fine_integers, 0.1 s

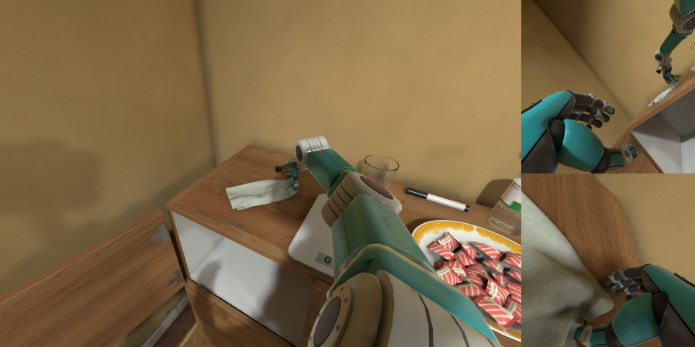R 282 -579 811, 2 -3 -100, 63 -78 4, 47, tips 10 2 82, 14 59 83, 3 59 83, -8 60 80, -18 60 72. L 290 -9 860, 8 -82 -56, -26 52 -81, 34, tips 10 -9 82, 14 -53 83, 2 -53 83, -8 -54 80, -18 -55 72. Head -60 33. Camera 98 -79 1179, 42 -73 -55, -87 -50 0
28188,-57929,81103,29255,10328,136,4717,981,186,8195,1361,5889,8310,262,5896,8277,-819,5971,8006,-1848,6036,7159,28968,-903,86003,4269,-26974,14466,3430,959,-887,8190,1398,-5330,8256,238,-5283,8282,-827,-5373,8031,-1834,-5495,7227,-10465,5762

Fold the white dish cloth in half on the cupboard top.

28203,-57934,81118,29002,10308,276,4748,955,188,8201,1357,5905,8308,267,5831,8278,-815,5998,8006,-1824,5987,7203,28962,-905,86002,4272,-26974,14462,3463,965,-879,8191,1395,-5289,8257,238,-5305,8281,-825,-5332,8033,-1831,-5481,7226,-10463,5769
